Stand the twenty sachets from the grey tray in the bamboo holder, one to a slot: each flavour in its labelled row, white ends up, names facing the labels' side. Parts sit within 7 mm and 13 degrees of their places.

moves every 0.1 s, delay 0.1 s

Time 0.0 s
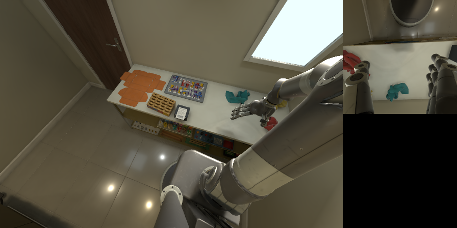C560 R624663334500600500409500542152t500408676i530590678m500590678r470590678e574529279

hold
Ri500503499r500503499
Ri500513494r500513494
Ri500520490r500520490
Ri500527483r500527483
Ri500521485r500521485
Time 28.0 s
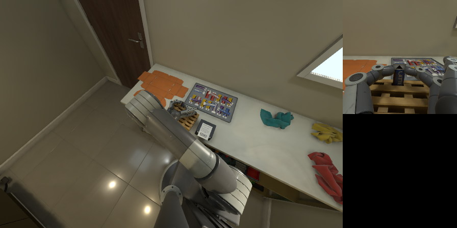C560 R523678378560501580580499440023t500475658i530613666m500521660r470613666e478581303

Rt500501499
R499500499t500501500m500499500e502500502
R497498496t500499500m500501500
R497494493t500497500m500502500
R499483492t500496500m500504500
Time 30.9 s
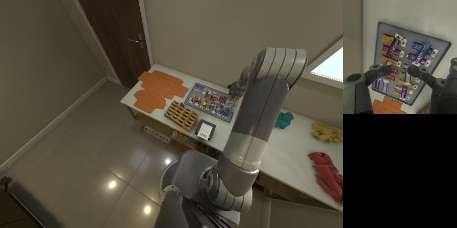C560 R618682393504599517468517407035t500469658i530625657m500528660r470624657e570555317

R528527508488524506500
R525530507491518503500
R520531506494512501500
R513528504498506501500
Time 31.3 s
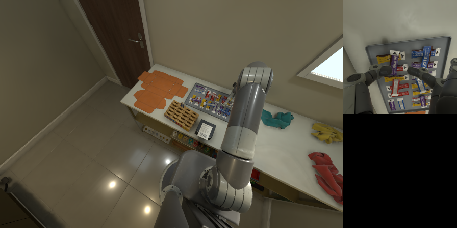C560 R632697396496600496435494425035t500469658i530625657m500528660r470624657e580586332

R507521502
R502510501
R500502500501500499500
hold
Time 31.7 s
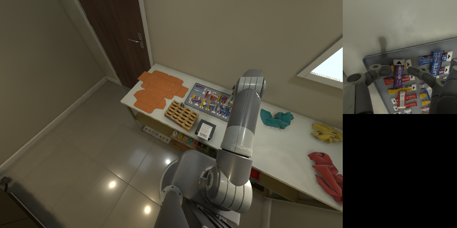C560 R635704397495600495432493427035t500469658i530625657m500528660r470624657e582591332

hold
hold
R500506499
R499513499
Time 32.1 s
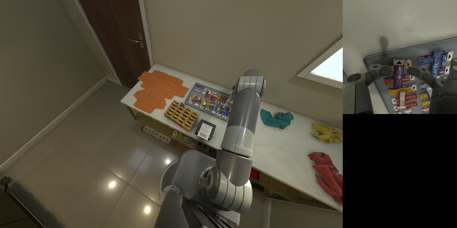C560 R635704397496600495432494427035t500469658i530625657m500528660r470624657e582591333

R500516499
R500513500
R500507499
R500502500
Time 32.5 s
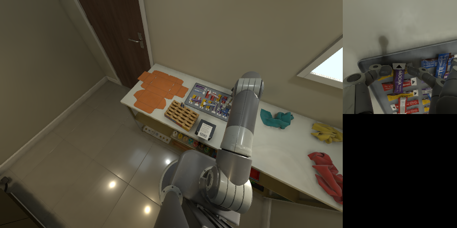C560 R635710397496600495432493427035t500470657i530625657m500528660r470624657e582594333

hold
hold
Rt500504501m500495500
hold
Rt500504500m500494499
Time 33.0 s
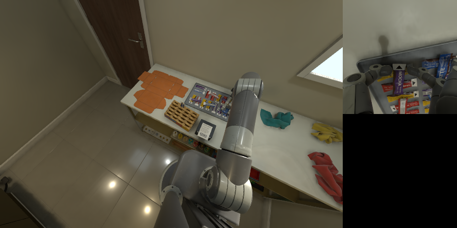C560 R635710397496600495432494427031t500471658i530625657m500526660r470624657e582594333

Rt500503500m500494500
Rt500503500m500495500
Rt500498500m500499500
Rt500499499i500496503m500498498r500497503
